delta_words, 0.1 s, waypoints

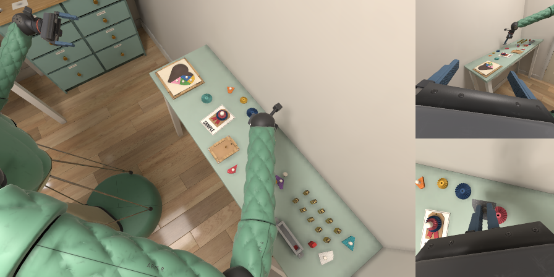R 240 841 416, 26 86 44, 87 0 -50, 11. L -601 668 789, 99 7 -12, -14 37 -92, 110. Base. Camera 936, -1 92 38, 100 1 0

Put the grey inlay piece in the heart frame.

R left 70 away 70 cw 18 close 5 L left 1 near 1 tipaway 0 B500500500
